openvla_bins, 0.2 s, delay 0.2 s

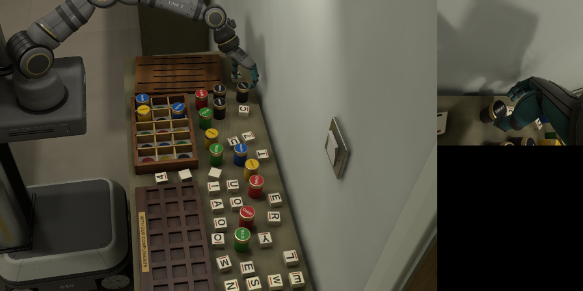R 76 -198 1610, -3 67 74, 81 45 -38, 46, tips 13 10 105, 18 69 106, 3 68 106. Base. Camera 1139, 3 -67 -74

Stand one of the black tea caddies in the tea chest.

128 134 134 128 128 128 131 128 132 128 128 125 128 128 126 128 128 128 128
